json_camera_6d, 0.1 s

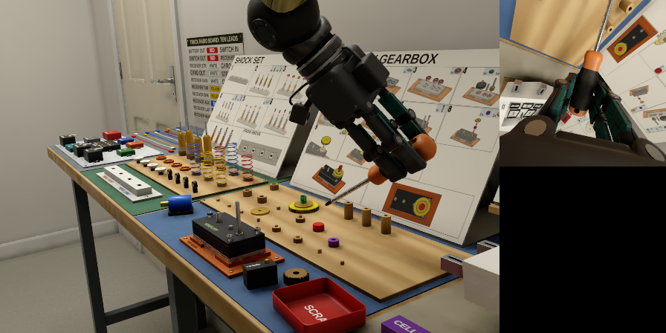R 198 -17 640, 68 71 15, 47 -59 65, 32. Camera 291, -6 -97 -24
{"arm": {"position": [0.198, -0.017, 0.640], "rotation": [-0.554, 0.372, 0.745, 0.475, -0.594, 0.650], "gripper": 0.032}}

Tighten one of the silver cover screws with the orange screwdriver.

{"arm": {"position": [0.197, -0.043, 0.634], "rotation": [-0.470, 0.592, 0.654, 0.303, -0.588, 0.750], "gripper": 0.015}}
